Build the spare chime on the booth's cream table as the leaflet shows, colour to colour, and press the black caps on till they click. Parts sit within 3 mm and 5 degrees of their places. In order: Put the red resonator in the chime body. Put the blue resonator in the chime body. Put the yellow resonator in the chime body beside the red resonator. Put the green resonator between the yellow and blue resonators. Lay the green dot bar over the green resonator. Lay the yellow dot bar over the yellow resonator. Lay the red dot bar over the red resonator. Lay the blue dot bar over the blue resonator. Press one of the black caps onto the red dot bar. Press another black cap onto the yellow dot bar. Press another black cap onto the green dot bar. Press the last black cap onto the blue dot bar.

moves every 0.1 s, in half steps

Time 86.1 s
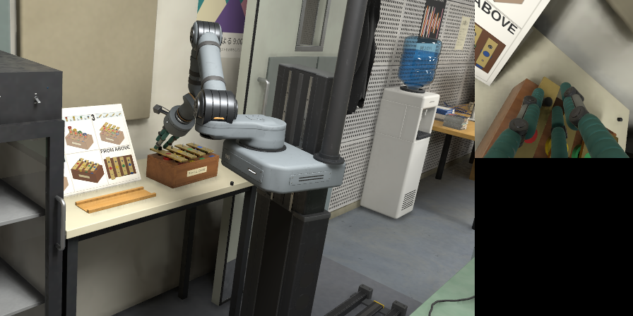C517 R440638712457571556456429556029e476529654

R509478489500502500500
R532474496502508501511
R565484510503516503500
R590494523504524501500
R601498532504528501500
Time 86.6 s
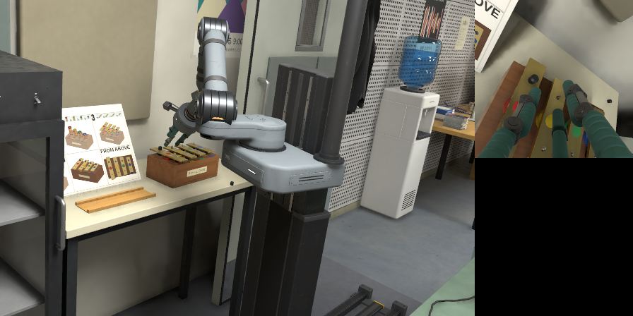C517 R453633713463569562464428559040e483525651

R602500531504530501500
R602502531503532500500
R602502531503530500500
R604502532506530500500
R605500531506532500500
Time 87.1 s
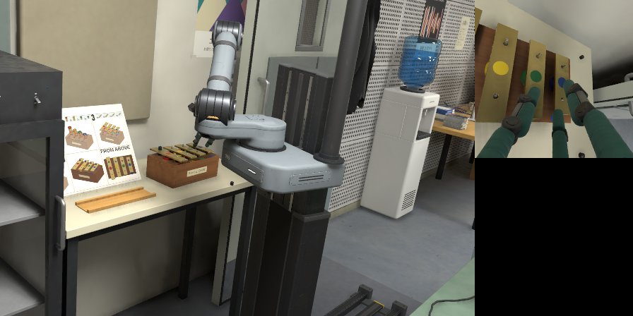C517 R481634722481566572482425564040e494527655

R603500529504530501500
R603500529504530501500
R605502531504530501500
R603506529504530501500
R599516528506530500500
